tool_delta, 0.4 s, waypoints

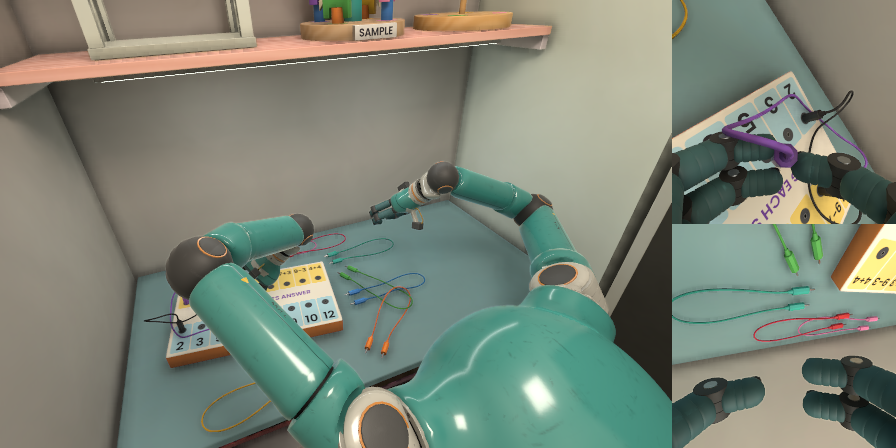R 108 524 847, -53 72 44, -80 -26 -54, 22, tips 0 -20 129, 12 19 131, -12 19 131. L -270 583 601, -72 65 -26, -69 -61 39, 6, tips 0 13 130, 12 -12 132, -12 -8 130. Base. Camera 716, -2 54 84, 100 4 0

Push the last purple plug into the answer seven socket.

R500500500500500500499t500501499i500500500m500500500 L487501496484505559497t500499499i500503498m500500500
